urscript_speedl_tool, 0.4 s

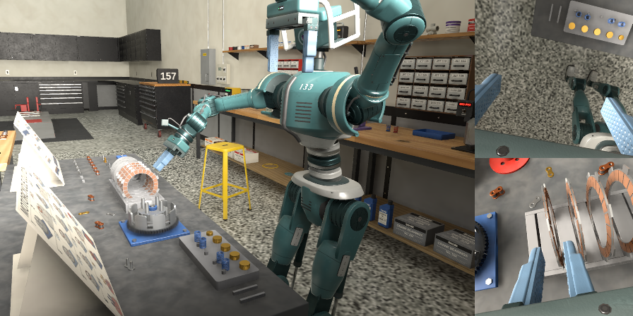R -275 339 1273, -62 71 -33, -47 0 88, 22. L 103 -6 767, 0 100 0, -46 0 89, 110. Base. Camera 1355, 0 23 97, 100 -1 0

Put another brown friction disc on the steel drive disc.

speedl(in_tool([0.001, -0.001, 0.019, 0.00, 0.00, 0.01]), a=5) # right
rq_move(204) # right
speedl(in_tool([0.000, 0.000, 0.000, 0.00, 0.00, 0.00]), a=5) # left
rq_move(0) # left
set_base([0.000, 0.000, 0.000])
